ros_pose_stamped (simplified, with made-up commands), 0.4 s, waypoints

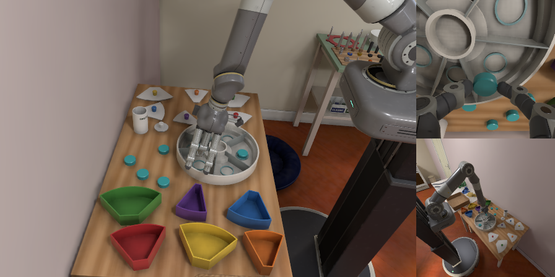R 559 17 83, 23 3 -97, -6 100 2, 36, tips 0 -32 176, 30 113 166, 0 28 178, -30 113 166. Camera 493 829 812, 4 -76 -65, -99 -13 9
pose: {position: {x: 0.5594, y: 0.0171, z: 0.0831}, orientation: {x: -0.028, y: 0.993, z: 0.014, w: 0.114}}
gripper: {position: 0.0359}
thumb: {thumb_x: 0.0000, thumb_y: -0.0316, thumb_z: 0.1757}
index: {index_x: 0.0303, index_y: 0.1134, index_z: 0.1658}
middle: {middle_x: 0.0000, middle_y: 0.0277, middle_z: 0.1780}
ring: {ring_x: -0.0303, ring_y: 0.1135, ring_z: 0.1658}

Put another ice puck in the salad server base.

pose: {position: {x: 0.5517, y: 0.0370, z: 0.0830}, orientation: {x: -0.034, y: 0.993, z: 0.015, w: 0.112}}
gripper: {position: 0.0210}
thumb: {thumb_x: 0.0000, thumb_y: -0.0295, thumb_z: 0.1751}
index: {index_x: 0.0303, index_y: 0.1133, index_z: 0.1659}
middle: {middle_x: 0.0000, middle_y: 0.0233, middle_z: 0.1769}
ring: {ring_x: -0.0303, ring_y: 0.1134, ring_z: 0.1659}
